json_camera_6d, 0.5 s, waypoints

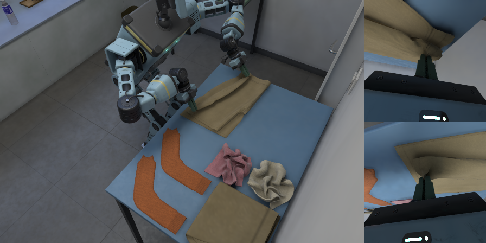R 62 -68 1487, 40 76 51, 56 -64 52, 3. L 377 -275 1654, 58 75 31, 57 -65 50, 3. Base. Camera 1962, -3 -63 -77
{"right": {"position": [0.062, -0.068, 1.487], "rotation": [-0.725, -0.084, 0.683, 0.562, -0.645, 0.518], "gripper": 0.003}, "left": {"position": [0.377, -0.275, 1.654], "rotation": [-0.583, 0.113, 0.805, 0.571, -0.648, 0.504], "gripper": 0.003}, "base": [0.000, 0.000, 0.000]}

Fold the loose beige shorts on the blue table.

{"right": {"position": [0.098, -0.088, 1.422], "rotation": [-0.714, -0.056, 0.698, 0.561, -0.642, 0.522], "gripper": 0.000}, "left": {"position": [0.399, -0.285, 1.616], "rotation": [-0.577, 0.119, 0.808, 0.571, -0.648, 0.503], "gripper": 0.001}, "base": [0.000, 0.000, 0.000]}
